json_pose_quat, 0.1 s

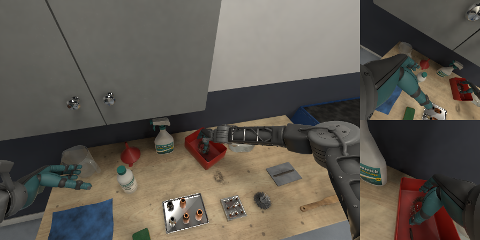R 622 -420 86, 7 19 -98, 94 -35 -1, 83, tips 15 -3 125, 21 93 128, 4 97 125, -12 97 122. L 544 91 390, -9 -76 -64, -88 -25 42, 96, tips 15 12 123, 21 -106 124, 4 -106 125, -13 -107 122. Base. Head -31 46. Camera 229 -42 826, 59 -36 -72, -52 -86 0
{"right": {"position": [0.622, -0.420, 0.086], "rotation": [0.062, -0.818, -0.566, -0.083], "gripper": 0.083, "thumb": [0.015, -0.003, 0.125], "index": [0.021, 0.093, 0.128], "middle": [0.004, 0.097, 0.125], "ring": [-0.012, 0.097, 0.122]}, "left": {"position": [0.544, 0.091, 0.390], "rotation": [0.383, 0.768, -0.480, 0.181], "gripper": 0.096, "thumb": [0.015, 0.012, 0.123], "index": [0.021, -0.106, 0.124], "middle": [0.004, -0.106, 0.125], "ring": [-0.013, -0.107, 0.122]}, "base": [0.000, 0.000, 0.000], "head": [-0.544, 0.802]}

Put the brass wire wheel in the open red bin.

{"right": {"position": [0.603, -0.415, 0.130], "rotation": [0.091, -0.813, -0.562, -0.122], "index": [0.021, 0.097, 0.126], "ring": [-0.012, 0.096, 0.122]}}
